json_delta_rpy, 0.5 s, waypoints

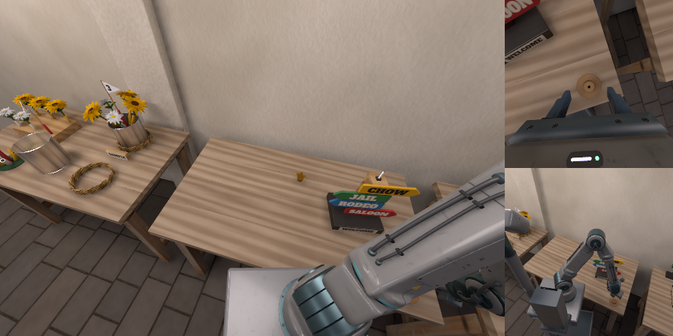R 137 -381 134, 26 -19 -95, -51 -86 3, 69. Base. Camera 2 149 804, 66 0 -75, -1 -100 0

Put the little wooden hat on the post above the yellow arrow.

{"arm": {"position": {"x": -4.9, "y": -2.2, "z": -33.1}, "rotation": {"roll": 0.3, "pitch": -0.1, "yaw": -0.7}}, "base": {"forward": -0.3, "left": 0.0, "turn_left": 0.0}}
